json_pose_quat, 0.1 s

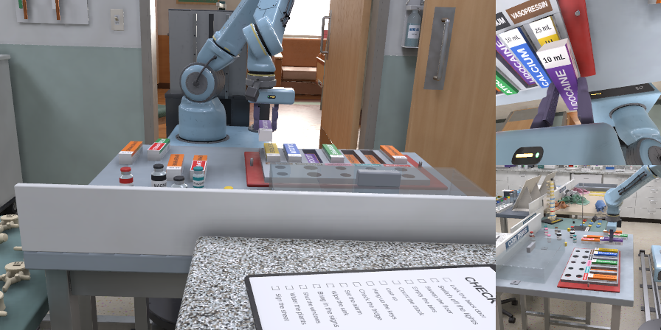R 403 166 947, 0 -1 -100, 0 -100 1, 29. Base. Camera 1495 142 1189, -95 0 -30, -1 100 3
{"arm": {"position": [0.403, 0.166, 0.947], "rotation": [0.004, 1.000, 0.001, 0.001], "gripper": 0.029}, "base": [0.000, 0.000, 0.000]}

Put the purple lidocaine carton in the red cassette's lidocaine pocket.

{"arm": {"position": [0.411, 0.217, 0.944], "rotation": [0.001, 1.000, 0.010, 0.000], "gripper": 0.027}}
